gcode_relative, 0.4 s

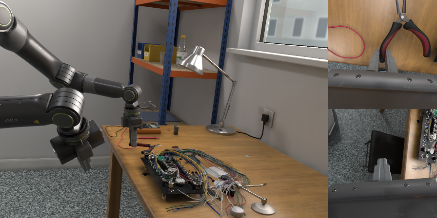R 590 111 149, -14 55 -82, 51 76 42, 0. L 436 616 43, 7 8 -99, 75 -66 0, 13. Camera 1090 -544 488, -41 89 -21, 90 43 10

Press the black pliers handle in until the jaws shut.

T1 G91 G1 X0.5 Y1.5 Z-1.5 A0.8 B0.6 C-1.0 S0.0
T2 G91 G1 X-1.1 Y-0.7 Z9.3 A-0.1 B0.2 C-1.5 S0.1
